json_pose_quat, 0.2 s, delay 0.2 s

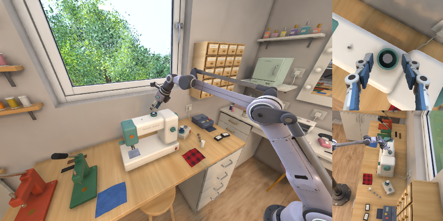R 691 195 348, 48 25 -84, 47 -88 0, 51. Camera 81 437 657, 79 -42 -45, -47 -88 0
{"arm": {"position": [0.691, 0.195, 0.348], "rotation": [0.068, -0.931, -0.232, -0.274], "gripper": 0.051}}

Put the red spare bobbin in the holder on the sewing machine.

{"arm": {"position": [0.650, 0.174, 0.385], "gripper": 0.071}}
